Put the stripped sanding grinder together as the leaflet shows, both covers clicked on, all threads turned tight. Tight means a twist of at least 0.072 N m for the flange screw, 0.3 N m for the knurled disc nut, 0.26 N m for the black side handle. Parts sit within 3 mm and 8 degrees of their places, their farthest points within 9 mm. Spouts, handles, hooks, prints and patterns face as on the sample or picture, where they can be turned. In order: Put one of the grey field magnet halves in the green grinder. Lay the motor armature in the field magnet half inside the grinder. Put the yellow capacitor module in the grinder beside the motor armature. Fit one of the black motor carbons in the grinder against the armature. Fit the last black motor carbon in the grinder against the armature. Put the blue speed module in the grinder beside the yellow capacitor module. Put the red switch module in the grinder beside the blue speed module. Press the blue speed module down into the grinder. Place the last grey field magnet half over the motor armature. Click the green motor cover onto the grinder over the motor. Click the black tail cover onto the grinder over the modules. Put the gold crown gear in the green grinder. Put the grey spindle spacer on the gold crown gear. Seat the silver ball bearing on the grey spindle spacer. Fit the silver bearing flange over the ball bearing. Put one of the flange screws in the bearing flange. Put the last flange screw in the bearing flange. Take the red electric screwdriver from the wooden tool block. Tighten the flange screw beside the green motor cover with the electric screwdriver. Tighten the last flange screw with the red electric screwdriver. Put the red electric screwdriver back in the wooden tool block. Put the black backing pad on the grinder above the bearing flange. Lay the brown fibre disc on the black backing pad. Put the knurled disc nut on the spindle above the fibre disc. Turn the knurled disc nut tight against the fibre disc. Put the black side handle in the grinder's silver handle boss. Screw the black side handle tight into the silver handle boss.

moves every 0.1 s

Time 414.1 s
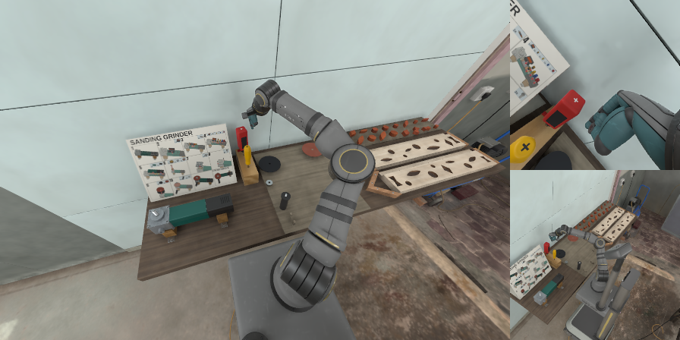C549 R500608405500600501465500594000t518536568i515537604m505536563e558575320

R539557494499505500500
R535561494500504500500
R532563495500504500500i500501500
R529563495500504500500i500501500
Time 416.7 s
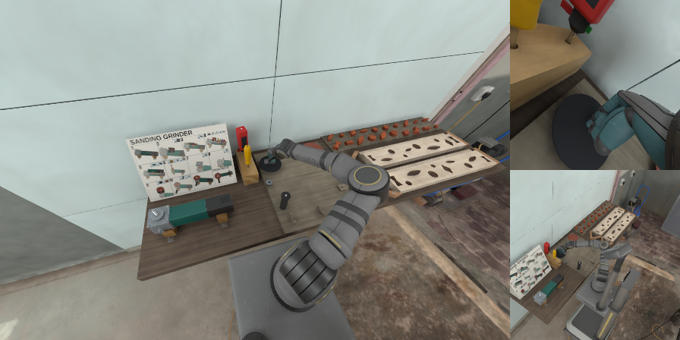C549 R522664401500600500473499596000t518537567i514540604m505536563e575593315

R514502496
R515502495
R515502495
R515502495
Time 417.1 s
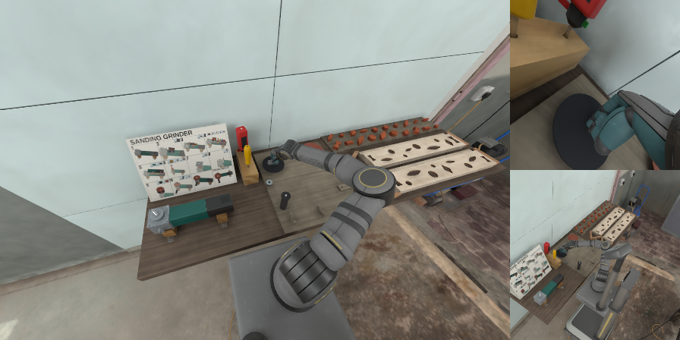C549 R526664399500600501473499596000t518537567i514541604m505536563e577593312

R513502496
R511501497
R508500498
R505497499i500501500
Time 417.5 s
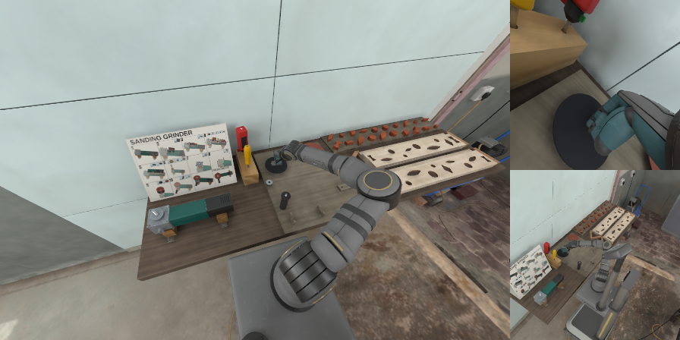C549 R529664398500600500473499596000t518537567i514541605m505536563e579592310

R502490500
R501483500i500501500
R500478500i500499500e501494496
R500477500i500500501e501494496
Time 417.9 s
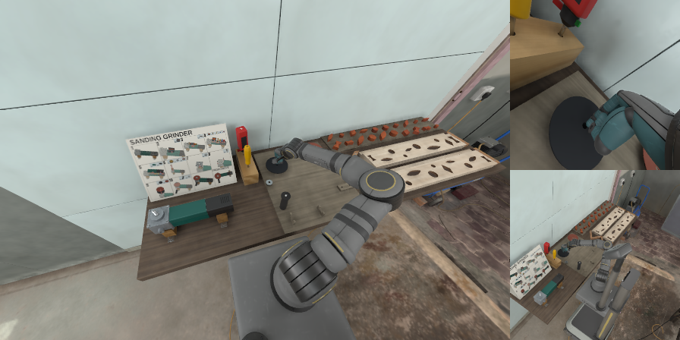C549 R530660398500600500473500596000t518537567i514542605m505536563e579591309

R500482500e501496497
R500490500i500499500
hold
hold
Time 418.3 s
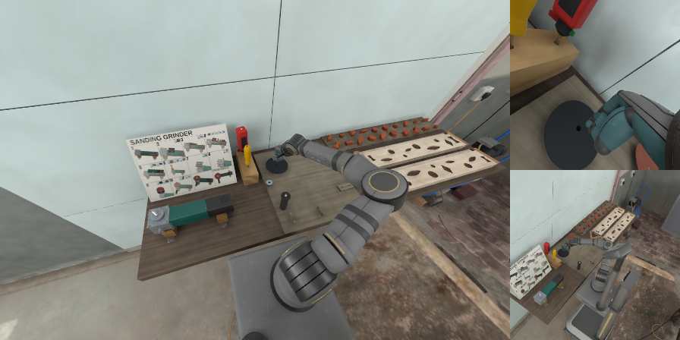C549 R530656398500600500473500596000t518537567i514540605m505536563e579590308

hold
hold
hold
R500500501
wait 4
Rt500500507i499507502m500500503
Rt498493525i499523504m499504519
Rt496473536i501534503m499524537
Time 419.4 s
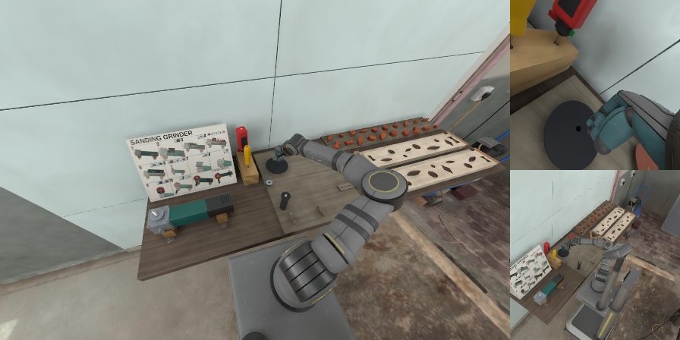C549 R530656398500600500473500596000t517537576i513548607m504536568e579590308

Rt496457529i503539498m499544537
Rt497460514i502527497m502543524
Rt499474500i502518496m499533507
Ri502509497m499517500
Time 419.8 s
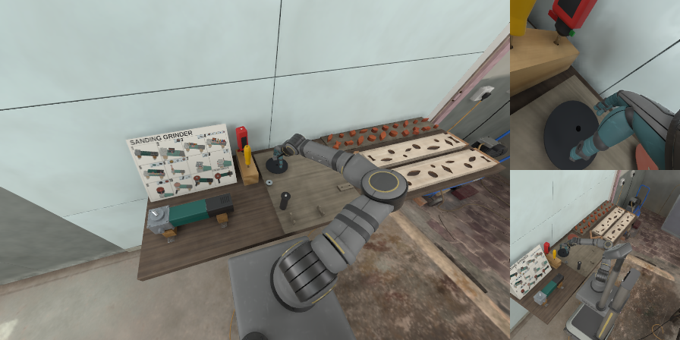C549 R530656398500600500473500596075t513495605i516584606m505581606e579590308

hold
hold
Rt500499500
Rm500501500
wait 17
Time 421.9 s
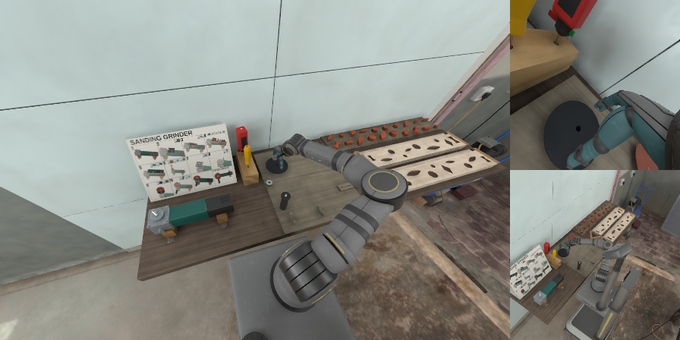C549 R530656398500600500473500596081t513490603i517586605m503590605e579590308

R500498500500504500500
R500496501500508500500
R501494501499515500500
R501493501499520500500
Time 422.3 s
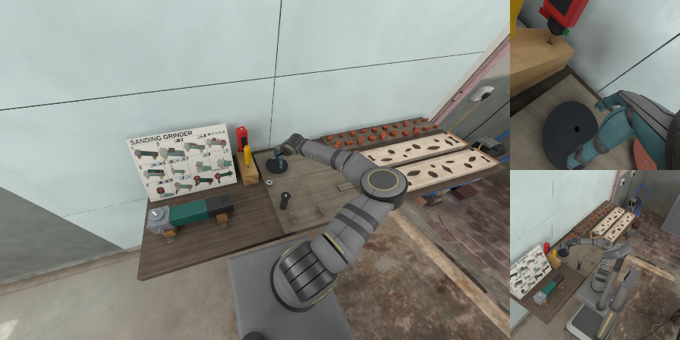C549 R530655398500600500482500598081t513490603i517586605m503590605e578588308

R501493501499524500500
R501493501499526500500
R502493501499527499500e484487507
R502493502499528499500
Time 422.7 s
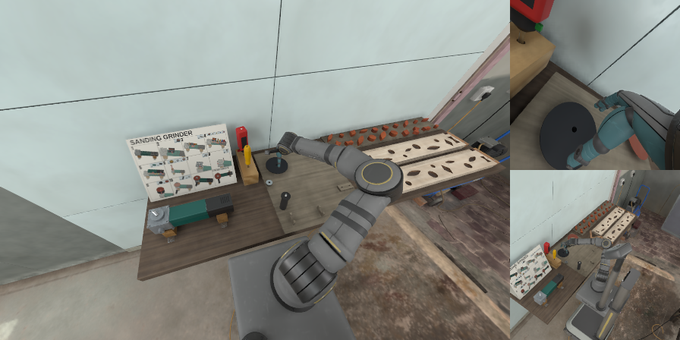C549 R531653398500600498508502600081t513490603i517586605m503590605e573583310

R502492502500528499500
R502493502500528500500
R502493501500528500500
R503494501499528500500
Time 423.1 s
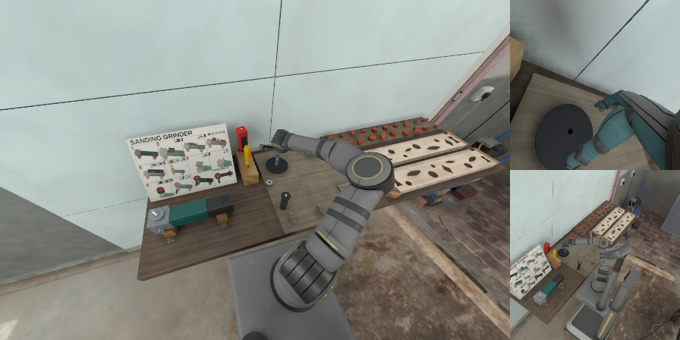C549 R531651399499600498537502593081t513490603i518587605m503590605e568580313

R503496501499528500500
R503499501499527500500
R502502502500527500500
R502505502500527500500e485508516
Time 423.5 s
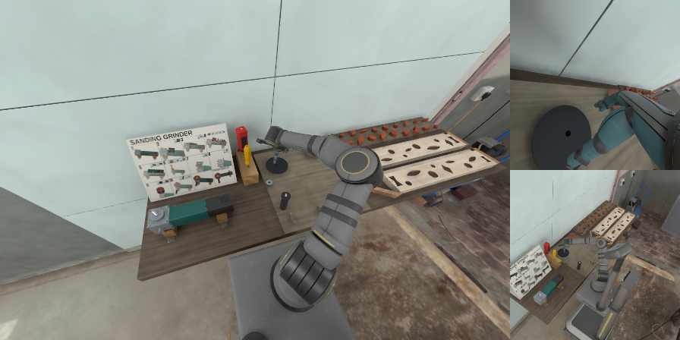C549 R532651399498600498562503578081t513490603i518587605m503590605e563580316

R502508501499528500500
R503510501499528500500
R503512501499528500500
R502513501500527500500
